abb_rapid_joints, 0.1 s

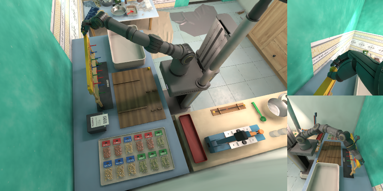R joints -9 57 -71 54 50 43 52, 677 -269 345, 59 6 -80, 17 -98 6, 16, tips 12 24 104, 19 51 106, 2 53 106. Torso joints 538. Base. Camera 492 569 1001, -13 -42 -90, -97 23 3
MoveAbsJ [-8.9,57.3,-70.9,53.5,50.1,43.2,52.0], vmax, fine, tool0;
g_MoveTo 15.7;
Set_thumb [12.4,24.0,104.5];
Set_index [18.7,51.4,105.6];
Set_middle [2.5,53.2,105.7];
Set_torso [538.4];
Set_base [0.0,0.0,0.0];

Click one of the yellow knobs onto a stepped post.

MoveAbsJ [-8.9,57.3,-70.9,53.6,50.1,43.1,51.9], vmax, fine, tool0;
g_MoveTo 18.5;
Set_thumb [12.9,22.6,104.5];
Set_index [19.3,53.2,105.6];
Set_middle [2.5,55.6,105.7];
Set_base [0.0,-0.1,0.0];
